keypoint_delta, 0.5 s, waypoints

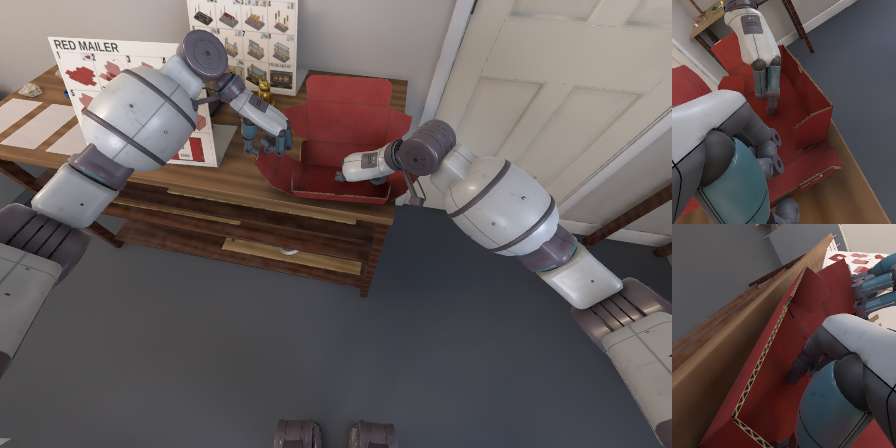R 65 545 496, 3 87 48, -99 -2 11, 46, tips 16 12 152, 20 103 154, 9 54 92. L -164 487 525, -4 100 0, -99 -4 12, 6, tips 24 -23 134, 29 -44 90, 9 -54 93. Base. Camera 1345, 0 84 54, 100 0 0

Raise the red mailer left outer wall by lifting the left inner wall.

R502513503502503498493502497t505499501i501502500m500500500 L566462495507501498498500499t500499499i500500500m500500500 B500500500
